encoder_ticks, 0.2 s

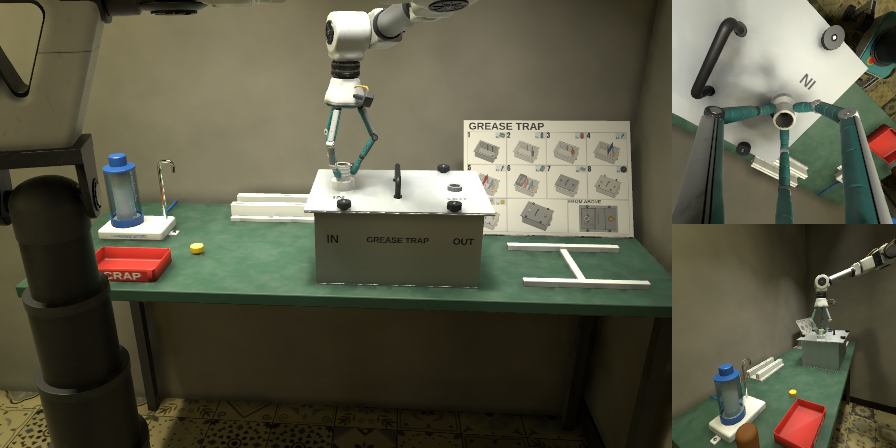R joints 84 96 -102 102 -92 72 105, 347 -518 224, 1 3 -100, 16 99 3, 30, tips 0 -20 197, 19 12 198, -19 12 199. Torso joints 481. Base. Camera -844 -245 610, 90 -19 -39, -22 -98 -1
3009,3146,887,3209,1001,2862,3243,30,0,-20,197,19,12,198,-19,12,199,481,0,0,2048

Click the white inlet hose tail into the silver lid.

3008,3145,887,3208,1001,2862,3243,39,0,-27,198,24,15,198,-24,15,199,481,0,0,2048
